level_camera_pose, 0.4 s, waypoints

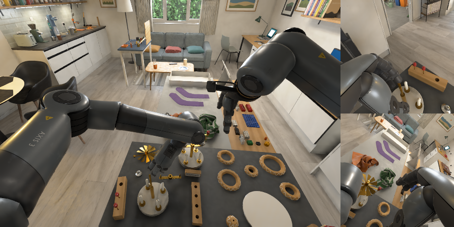R 174 307 378, 0 100 0, 17 0 98, 96, tips 17 -13 122, 29 106 123, 6 107 125, -18 107 121. L -55 537 364, -30 91 28, 45 -12 88, 39, tips 17 -19 124, 26 -75 124, 6 -74 124, -13 -40 67. Base. Camera 792, 0 62 79, 100 0 0
R544577345500600500517500598096t500500500i500500500m500500500r500500500 L486634341470591528545488588039t500500500i500500500m500500500r500500500 B500500500

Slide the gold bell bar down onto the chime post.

L489640346461592503486491599039
